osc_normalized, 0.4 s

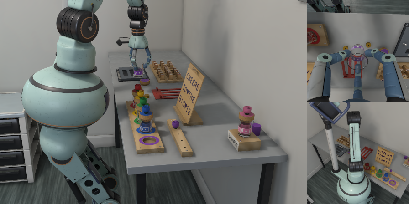R 237 245 140, 0 1 -100, 49 87 1, 42, tips 0 -29 146, 24 14 146, -26 15 146. Base. Camera 37 -1360 594, 16 92 -37, 99 -17 1

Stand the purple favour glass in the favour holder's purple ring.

[0.176, -0.559, 0.059, 0.001, -0.004, 0.047, 0.62, 0.000, 0.000, 0.000, 0.000, 0.000, 0.000, 0.000, 0.000, 0.000, 0.000, 0.000, 0.000]
